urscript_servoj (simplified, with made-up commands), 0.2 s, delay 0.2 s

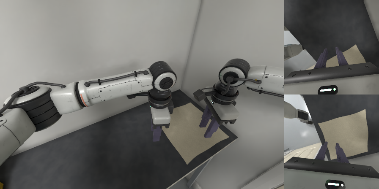R joints 92 45 -101 97 -90 81 -45, 479 -226 97, -1 -1 -100, 99 12 -1, 36. L joints 76 5 -80 81 75 -96 -10, 454 -31 95, -1 0 -100, 99 12 -1, 36. Torso joints 376. Base. Head 3 41. Camera 154 4 553, 75 4 -66, 5 -100 0
right: servoj([1.6078, 0.7832, -1.7631, 1.6976, -1.5647, 1.4115, -0.7795])
right: rq_move(184)
left: servoj([1.3251, 0.0918, -1.3983, 1.4071, 1.3089, -1.6776, -0.1661])
left: rq_move(184)
set_torso([0.376])
set_base([0.000, 0.000, 0.0000])
set_head([0.0513, 0.7199])

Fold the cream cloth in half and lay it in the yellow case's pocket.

right: servoj([1.5738, 0.7229, -1.7640, 1.4820, -1.5766, 1.3990, -1.1013])
left: servoj([1.3016, -0.0038, -1.3921, 1.2624, 1.2650, -1.6251, -0.0547])
set_base([0.000, 0.000, 0.0001])
set_head([0.0501, 0.7201])
